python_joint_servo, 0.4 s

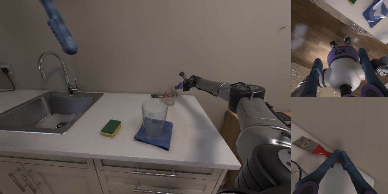R joints 90 73 -100 45 -63 23 -22, 604 -802 91, 82 -30 -49, -34 -94 0, 0. L joints 157 2 -106 72 -23 102 -112, 307 -32 416, 0 0 -100, 0 -100 0, 100. Torso joints 210. Camera 111 -59 421, 69 -58 -44, -64 -77 0
right.servo_j([1.570, 1.282, -1.754, 0.792, -1.101, 0.408, -0.387])
right.gripper.move(0.000)
left.servo_j([2.743, 0.035, -1.842, 1.259, -0.402, 1.782, -1.954])
left.gripper.move(0.100)
torso.move(0.210)

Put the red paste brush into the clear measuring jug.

right.servo_j([1.513, 1.224, -1.705, 0.690, -1.010, 0.417, -0.490])
left.servo_j([2.741, 0.034, -1.843, 1.256, -0.402, 1.784, -1.955])
